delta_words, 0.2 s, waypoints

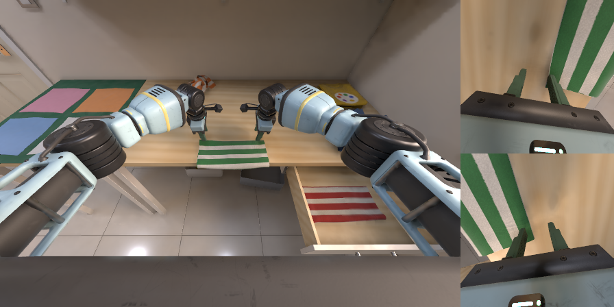R 124 485 499, -8 98 18, -1 -18 98, 44. L -117 487 500, 7 98 17, -1 17 -99, 44. Base. Head 0 52. Camera 1303, 0 78 62, 100 0 0

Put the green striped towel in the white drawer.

R up 39 near 6 tipaway 7 open 4 L left 1 up 38 near 5 tipaway 6 open 4 B500500500
